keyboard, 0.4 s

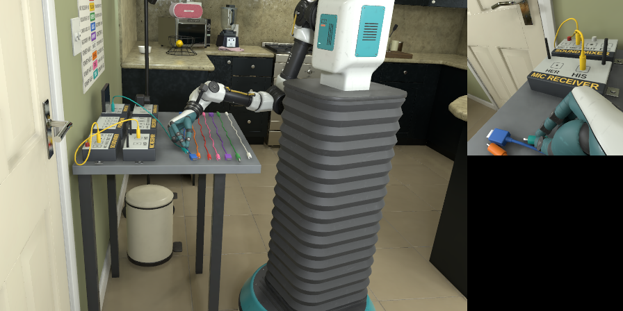R -143 463 1355, 26 68 -68, -93 0 -36, 0, tips 13 37 125, 17 47 124, 6 44 66, -10 41 59, -21 41 53. Base. Camera 1338, 2 34 94, 100 -6 0

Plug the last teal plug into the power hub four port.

> r1 thumb 1 5 -1 index 1 -2 -1 middle 0 -1 -1
